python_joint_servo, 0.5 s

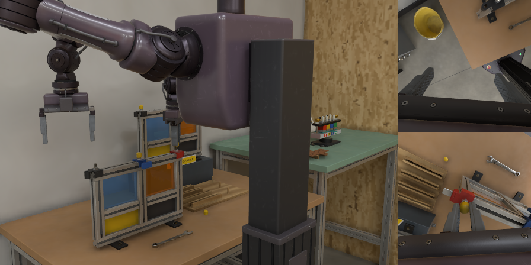R joints 104 39 -115 106 -72 6 125, 460 -168 1019, 0 0 -100, -50 86 1, 16. L joints 147 68 -141 130 -82 16 -67, 363 305 1116, 0 0 -100, -50 -87 0, 110. Torso joints 838. Base. Camera -686 857 1344, 70 -69 -19, -71 -71 -1
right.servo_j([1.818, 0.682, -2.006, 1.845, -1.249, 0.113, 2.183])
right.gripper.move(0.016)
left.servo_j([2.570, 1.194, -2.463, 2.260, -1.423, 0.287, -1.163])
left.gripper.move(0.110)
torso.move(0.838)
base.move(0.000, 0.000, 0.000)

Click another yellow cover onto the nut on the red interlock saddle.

right.servo_j([1.805, 0.675, -2.013, 1.842, -1.243, 0.095, 2.185])
right.gripper.move(0.000)
